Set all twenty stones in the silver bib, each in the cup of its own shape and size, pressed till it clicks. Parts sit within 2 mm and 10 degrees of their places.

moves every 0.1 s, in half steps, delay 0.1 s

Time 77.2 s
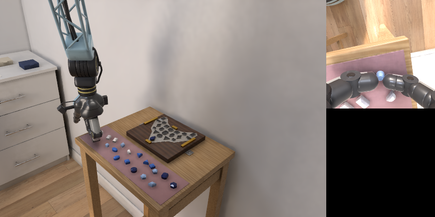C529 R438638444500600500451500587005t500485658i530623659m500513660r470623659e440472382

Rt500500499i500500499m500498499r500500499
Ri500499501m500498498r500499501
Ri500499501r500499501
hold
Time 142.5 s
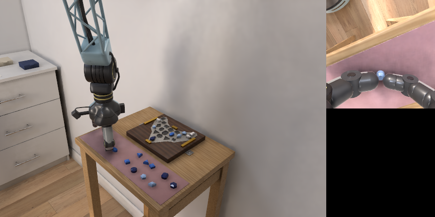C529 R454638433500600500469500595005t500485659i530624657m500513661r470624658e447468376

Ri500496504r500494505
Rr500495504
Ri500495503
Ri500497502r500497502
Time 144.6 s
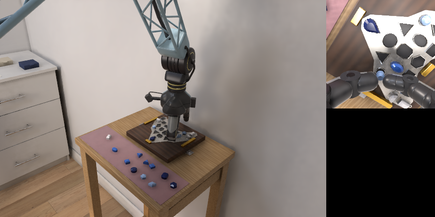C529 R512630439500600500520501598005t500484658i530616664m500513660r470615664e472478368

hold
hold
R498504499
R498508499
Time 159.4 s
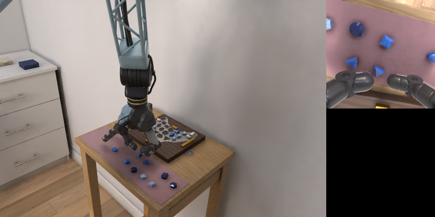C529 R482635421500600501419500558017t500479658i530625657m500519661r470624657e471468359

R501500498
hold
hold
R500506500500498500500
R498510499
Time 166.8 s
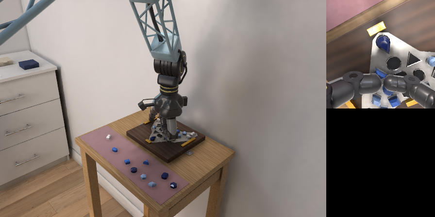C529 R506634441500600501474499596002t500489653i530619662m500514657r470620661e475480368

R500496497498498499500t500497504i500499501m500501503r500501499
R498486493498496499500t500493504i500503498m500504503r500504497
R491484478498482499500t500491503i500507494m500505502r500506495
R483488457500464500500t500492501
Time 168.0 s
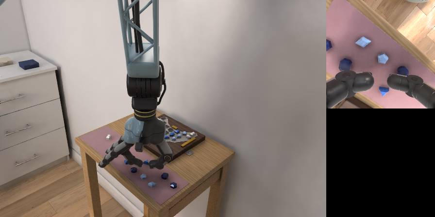C529 R488634397500600501400500508017t500478658i530625657m500519660r470625657e481463341

R494508488
hold
hold
R500500500500500500500
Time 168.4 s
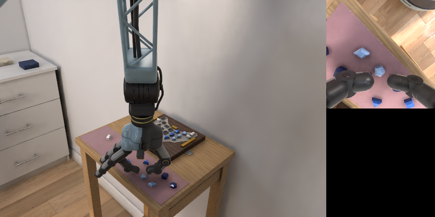C529 R487635396500600500400500503017t500478658i530625657m500519660r470625657e481464341

hold
R500502500
R500506500
R501510498500498500500
R501514498
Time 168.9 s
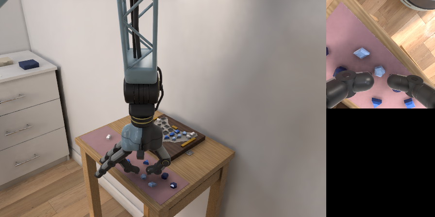C529 R487635396500600500400500503017t500478658i530625657m500519660r470625657e482464341

R500514500t500502500m500498500
R499512502i500499501m500498499r500499500
R500508500i500496504m500498499r500498502
Rt500500501i500500501m500499500r500501499
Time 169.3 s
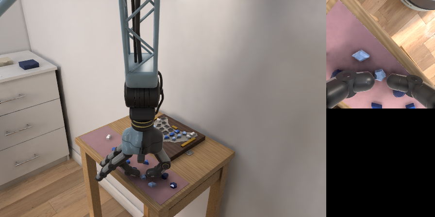C529 R487638396500600500400500502015t500480658i530625657m500518660r470624658e482466343

Rt500501500i500498502m500498500r500501499
Ri500502498m500499501r500503497
Rt500504500m500496501
Rt500505500m500495500
Rm500495500
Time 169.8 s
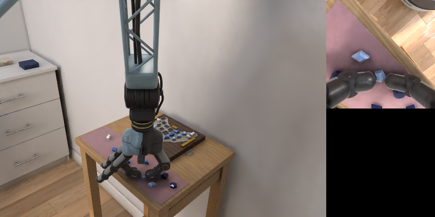C529 R487639396500600500400500502010t500482658i530622659m500515661r470621660e482466343

Rt500500499i500502498m500498498r500503497
Ri500499500m500497498r500501499
Ri500499501r500500499
Rt500501499i500499500m500498499r500500499
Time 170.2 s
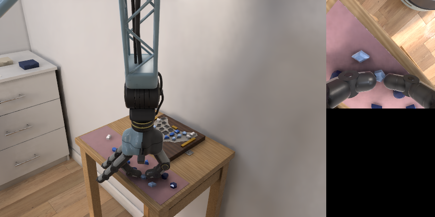C529 R487639396500600500400500502009t500482658i530620661m500514660r470620661e482466343

Ri500501499m500499499r500501499
hold
Ri500497503r500503497
R500498500
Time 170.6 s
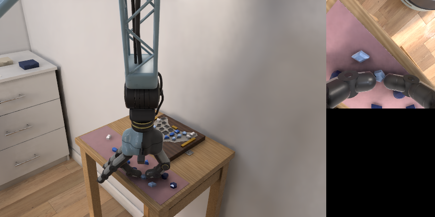C529 R487639396500600500400500502009t500481658i530620661m500514660r470616664e482466343

R500490500i500498502
R501480506500498500500i500501499
R505466524500492500500
R509460547500484500500
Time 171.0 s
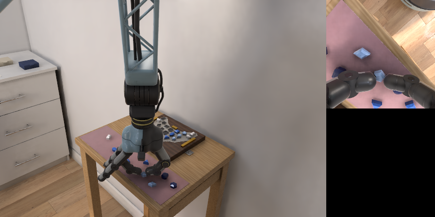C529 R487636397500600500400500501009t500482658i530617664m500514660r470614666e482465342

R517468583500474500500
R524480618500464500500
R528492639499458502500
R530498643500456500500t500502499
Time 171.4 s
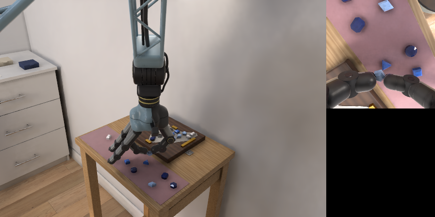C529 R492629417500600500402500479009t500482658i530616664m500514660r470614666e485469342

R530502643501456498500
R529502644501456498500
R528502642501456498500m500498500
R528500629501460498500
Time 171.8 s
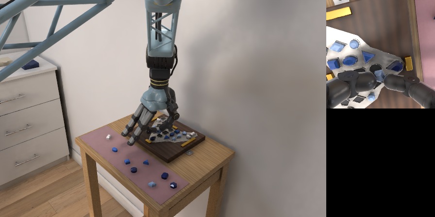C529 R498629447499600499414499448009t500482658i530616665m500515660r470614666e492487355

R520502600502470497500
R512506567504480498500
R508506533504490498500
R504504511
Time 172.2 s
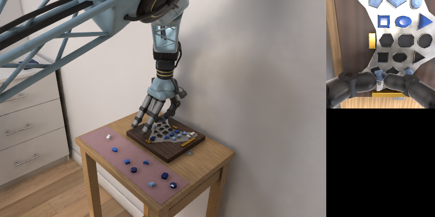C529 R502630466499600499427499432009t500482658i530616665m500515661r470614666e492502366

hold
R500500500501500498500
hold
hold
R500504500500498500500
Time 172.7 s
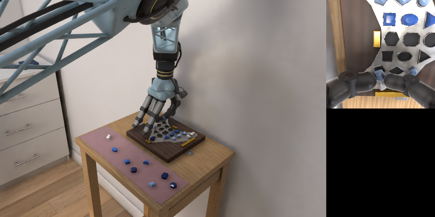C529 R502631467500600500427500431009t500482658i530616665m500515661r470614666e491503367

R500508500500494500500
R500510500
R500510500
R500508500
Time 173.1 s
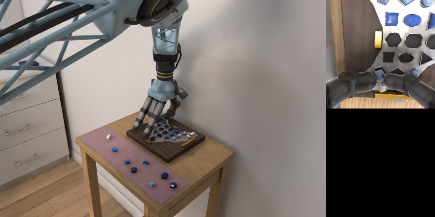C529 R502632467500600500429500430009t500482658i530616665m500515661r470614666e492504367

R500506500t500501499r500505496
Rt500501500i500501499m500499500r500502499
R501502498t500499500i500501500m500501500r500501500
Ri500501500
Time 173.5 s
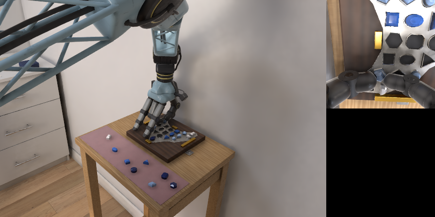C529 R502633467500600500429500430009t500482658i530616665m500515661r470614666e492505368

Rt500498500m500502500r500499501
hold
hold
Rt500501500
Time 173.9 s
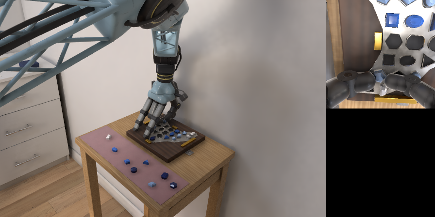C529 R502634467500600500429500430012t500480658i530616665m500516661r470614666e492505368

Rt500501500
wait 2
R500496500
R499492502t500502500i500509492m500498499r500511491
R499488502t500505500m500494499
R500486500
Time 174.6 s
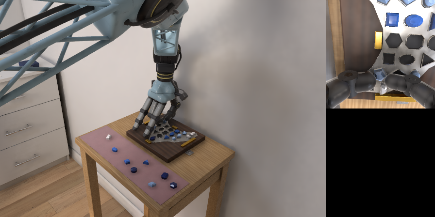C529 R502632467500600500429500430009t500483658i530619662m500515660r470621661e492504367

Rt500504500m500495500
Rt500504500m500495500
R500506500t500504500m500496500
R500510500t500504500
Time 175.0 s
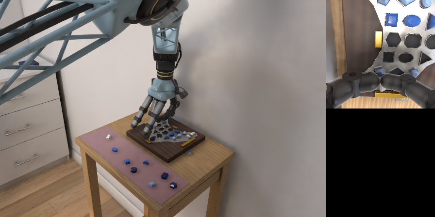C529 R502631467500600500429500430000t500487658i530620661m500509660r470623658e492504367

R498518499t500500499m500499500
R498524499t500500499i500503498m500498499r500499500
R498528499i500501499r500498502
R500530500r500498502
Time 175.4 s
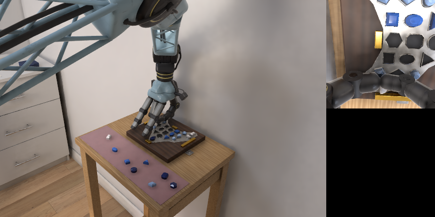C529 R502633467500600500429500430000t500488656i530621660m500508658r470621660e492504368

Ri500498502
Ri500496503r500500499
hold
Ri500499501r500499500
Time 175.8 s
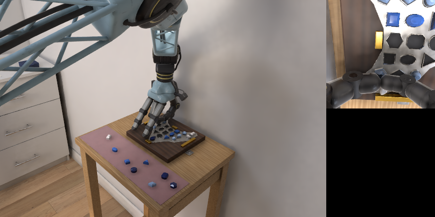C529 R502633467500600500429501430000t500488655i530618662m500509657r470619662e492505368

Ri500498501r500497503
R498520499
R497512498i500499500
R495500494t500498503i500504497m500500503r500500499
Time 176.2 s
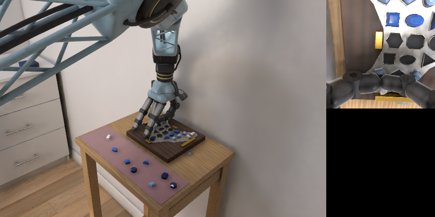C529 R502633467500600500429501430000t500488655i530615664m500509657r470617663e491505368

R485490486499498502500t500495503i500507495m500506503r500505496
R461488463500494500500t500493502i500507494m500510502r500508493e504464475
R436490439500492500500i500505496r500507494
R414494418500488500500
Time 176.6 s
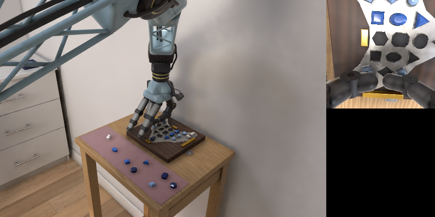C529 R497631461500600500431500428008t500483658i530622659m500515660r470622659e492501365

R401498408499486502500r500504497
R395500400499486502500
R396502402499486502500r500502498
R404510408499486502500r500501499
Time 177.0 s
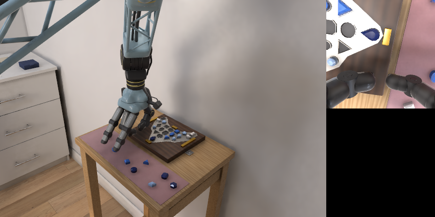C529 R473631439501600501439501421014t500481658i530625657m500518660r470625657e486481357

R418518423499488502500e480468493
R446520449499492502500
R472516474
hold
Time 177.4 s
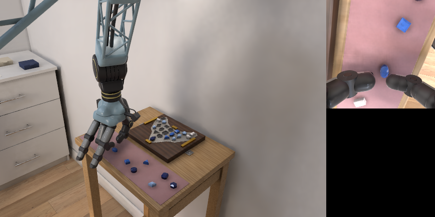C529 R461634428501600501444501417014t500480658i530625657m500518660r470625657e482476356

R497502498
hold
hold
R500506500
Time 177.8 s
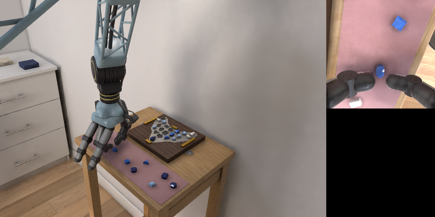C529 R460635427500600501444501417014t500480658i530625657m500518660r470625657e482476356

R500512500499502502500
R500514500
R502514501500502500500t500502500m500498500
R500510500t500501499i500499501m500498499r500498502
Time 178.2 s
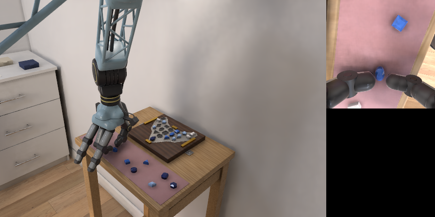C529 R460638427500600500443500418013t500481658i530625657m500517660r470625657e483478358

R500506500t500501499i500497503m500498499r500495504
Ri500499500r500499500
Rt500501500i500499501m500498500r500498501
Ri500502498m500499501r500504497
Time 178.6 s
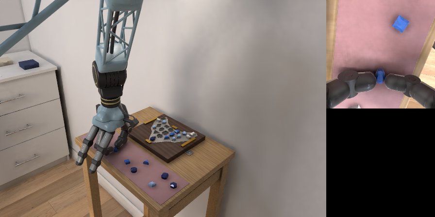C529 R460638427500600500443500418011t500482657i530622659m500516660r470621659e483479358

Rt500504501m500496501r500503498
Rm500495500
Rt500504501m500495500
Rt500501499i500502498m500497498r500499501
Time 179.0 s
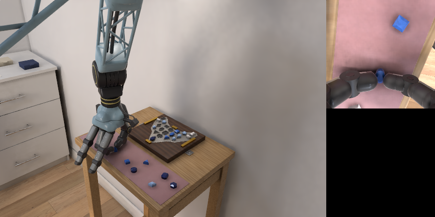C529 R460638427500600500443500418007t500483659i530622660m500514661r470625657e483479358

Ri500501499r500496504
Ri500499500r500495504
R500502500m500498499r500496503
hold
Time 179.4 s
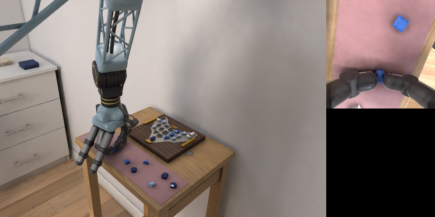C529 R460638427500600500443500418007t500483658i530618663m500513660r470619662e483479358

Ri500503498r500502498
hold
R500500500
R500492500
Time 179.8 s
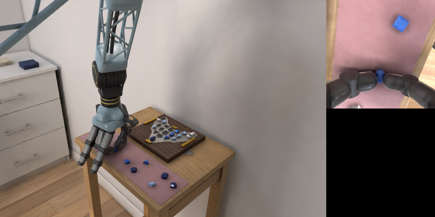C529 R460638427500600500443500418007t500483658i530618663m500513660r470615666e483479358

R502480501500502500500
R511466508500514500500
R524458518500530500500
R542466531500554500500
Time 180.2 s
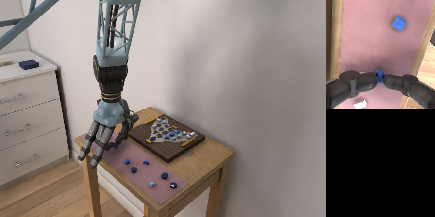C529 R462633428500600500437500422007t500483658i530618663m500513660r470614666e482476356

R557480541500574500500
R568492549500586500500
R571498551500588500500
R573500553500590500500
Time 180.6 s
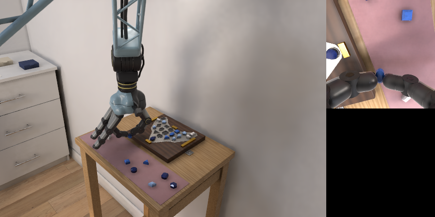C529 R474630437500600500406500467007t500483658i530618663m500513660r470614666e480475357

R574500551500590500500
R573498550501590498500
R571498549501588498500
R565502544501580498500
